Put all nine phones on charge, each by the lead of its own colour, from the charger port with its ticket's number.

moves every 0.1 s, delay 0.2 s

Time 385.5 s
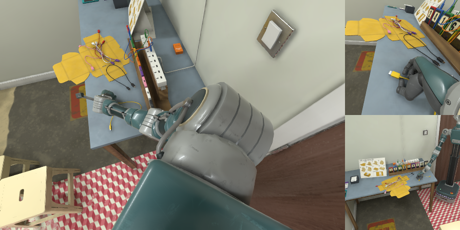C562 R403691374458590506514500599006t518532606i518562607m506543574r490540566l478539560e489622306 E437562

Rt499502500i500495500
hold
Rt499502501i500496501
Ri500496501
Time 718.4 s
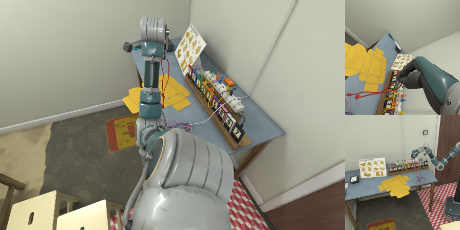C549 R490592416531592524473484595000t513543624i523545623m507550627r490543556l478541551e483612328 E420549

R505519506496504495500
R503510502498502497500
hold
hold
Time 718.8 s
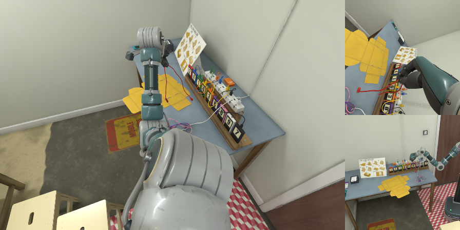C549 R492601419540590517477492597000t513543624i523545623m507550627r490543556l478541551e485614328 E420549

hold
hold
R501499499
hold
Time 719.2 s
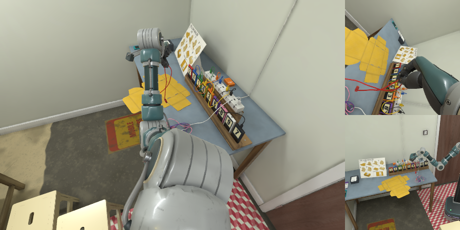C549 R492601419540590517477492597000t513543624i523545623m507550627r490543556l478541551e485614328 E420549

hold
hold
hold
hold
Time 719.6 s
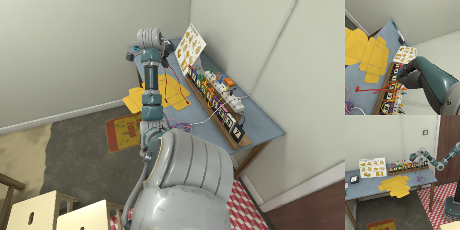C549 R492601419540590517477492597000t513543624i523545623m507550627r490543556l478541551e485614328 E420549

hold
hold
hold
hold
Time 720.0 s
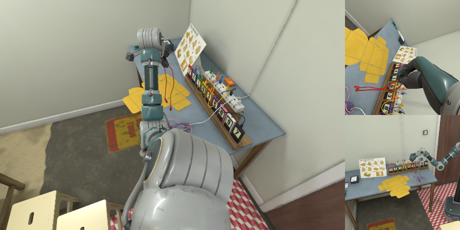C549 R492601419540590517477492597000t513543624i523545623m507550627r490543556l478541551e485614328 E420549

hold
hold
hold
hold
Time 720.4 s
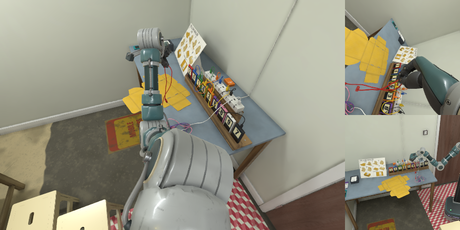C549 R492601419540590517477492597000t513543624i523545623m507550627r490543556l478541551e485614328 E420549

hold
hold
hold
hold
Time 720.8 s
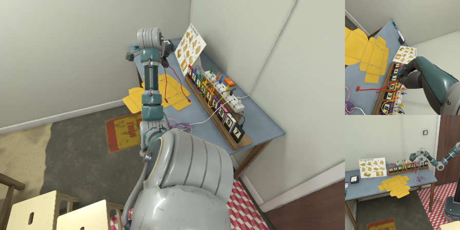C549 R492601419540590517477492597000t513543624i523545623m507550627r490543556l478541551e485614328 E420549

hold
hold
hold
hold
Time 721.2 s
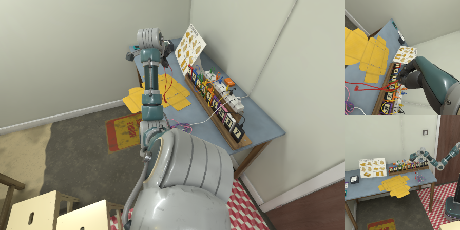C549 R492601419540590517477492597000t513543624i523545623m507550627r490543556l478541551e485614328 E420549

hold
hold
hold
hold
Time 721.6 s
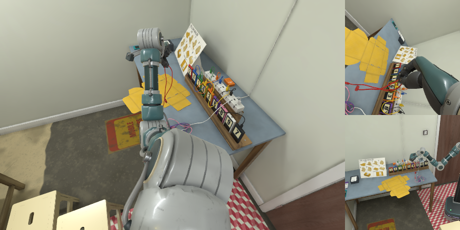C549 R492601419540590517477492597000t513543624i523545623m507550627r490543556l478541551e485614328 E420549

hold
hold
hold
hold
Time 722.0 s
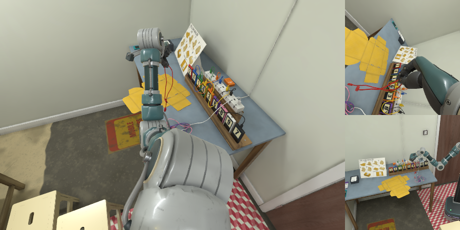C549 R492601419540590517477492597000t513543624i523545623m507550627r490543556l478541551e485614328 E420549

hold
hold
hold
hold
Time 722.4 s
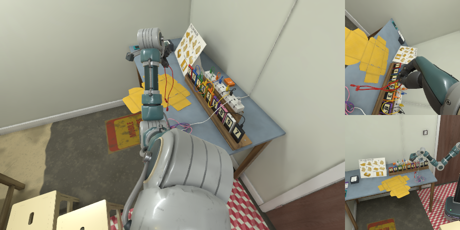C549 R492601419540590517477492597000t513543624i523545623m507550627r490543556l478541551e485614328 E420549

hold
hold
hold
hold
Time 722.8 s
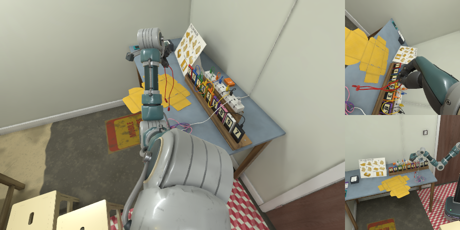C549 R492601419540590517477492597000t513543624i523545623m507550627r490543556l478541551e485614328 E420549

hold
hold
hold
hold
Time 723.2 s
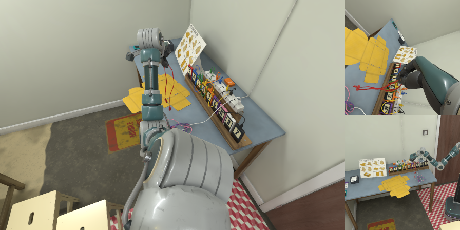C549 R492601419540590517477492597000t513543624i523545623m507550627r490543556l478541551e485614328 E420549

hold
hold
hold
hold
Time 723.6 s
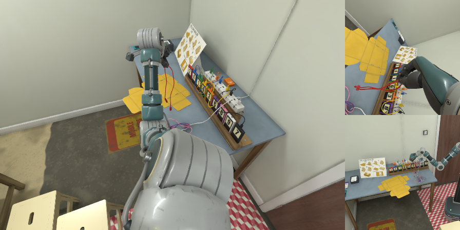C549 R492601419540590517477492597000t513543624i523545623m507550627r490543556l478541551e485614328 E420549

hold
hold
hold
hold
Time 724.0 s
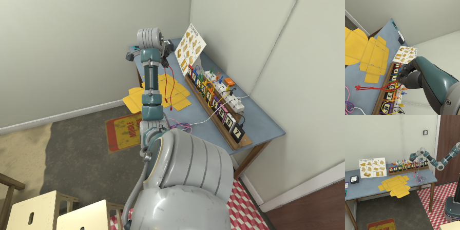C549 R492601419540590517477492597000t513543624i523545623m507550627r490543556l478541551e485614328 E420549

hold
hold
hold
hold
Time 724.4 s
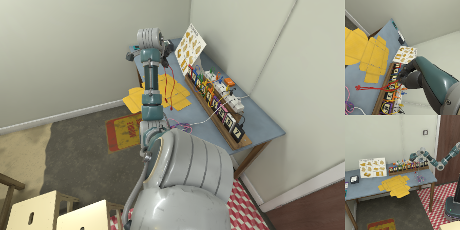C549 R492601419540590517477492597000t513543624i523545623m507550627r490543556l478541551e485614328 E420549

B501499499
B506494497
B513485492
B522474486
B529466481
